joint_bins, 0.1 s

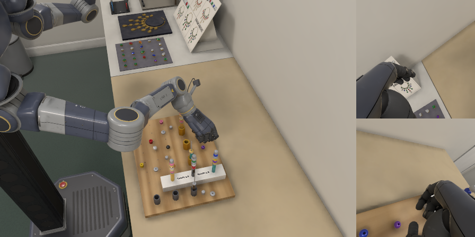R joints 15 79 -106 61 48 -78 108, 633 -159 93, 4 -1 -100, 66 -75 3, 12, tips 17 28 106, 17 66 108, 7 43 74, -10 41 66, -21 39 60. L joints 47 76 -28 93 52 -116 13, 505 339 416, 0 0 -100, -100 0 0, 96, tips 15 12 123, 21 -106 124, 4 -106 125, -13 -107 122, -28 -104 102. Torso joints 627. Base. Camera 390 -814 974, 15 65 -74, 97 -23 -1

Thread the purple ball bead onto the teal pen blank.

125 124 124 122 128 133 130 31 128 128 128 128 128 128 128 128 128 128 128 128 128 128 128 128 128 128 128 128 128 128 255 128 128 128 128 128 128 128 128 128 128 128 128 128 128 128 128 128 128 128
